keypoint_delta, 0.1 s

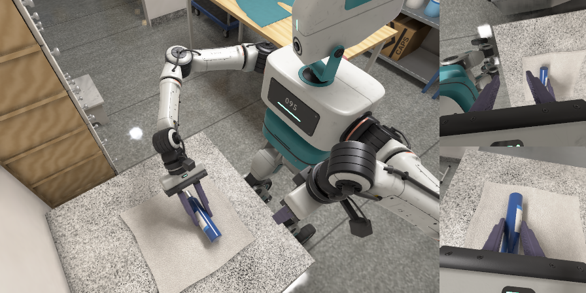R -55 787 325, 36 76 -53, -83 0 -56, 37. L 163 590 262, -12 98 17, -82 0 -57, 64. Base. Camera 817, 0 80 60, 100 0 0

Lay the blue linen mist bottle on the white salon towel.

R500507500518500512483499488 L500500500 B500500500
